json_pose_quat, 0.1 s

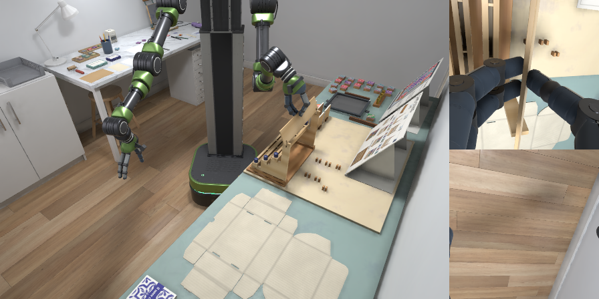R 692 -326 42, 19 -3 -98, 96 -22 19, 126, tips 0 -75 146, 12 74 147, -12 74 147. L 586 379 283, 13 25 -96, 47 83 29, 0, tips 0 9 145, 12 -7 147, -12 -7 146. Base. Camera 1649 206 914, -78 -10 -61, -10 99 -3
{"right": {"position": [0.692, -0.326, 0.042], "rotation": [0.071, 0.779, 0.620, 0.063], "gripper": 0.126, "thumb": [0.000, -0.075, 0.146], "index": [0.012, 0.074, 0.147], "middle": [-0.012, 0.074, 0.147]}, "left": {"position": [0.586, 0.379, 0.283], "rotation": [0.031, 0.251, 0.957, 0.141], "gripper": 0.000, "thumb": [0.000, 0.009, 0.145], "index": [0.012, -0.007, 0.147], "middle": [-0.012, -0.007, 0.146]}, "base": [0.000, 0.000, 0.000]}

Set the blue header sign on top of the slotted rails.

{"left": {"position": [0.589, 0.384, 0.282], "rotation": [0.017, 0.253, 0.963, 0.092], "thumb": [0.000, -0.004, 0.139], "index": [0.012, 0.009, 0.139], "middle": [-0.012, 0.008, 0.139]}}
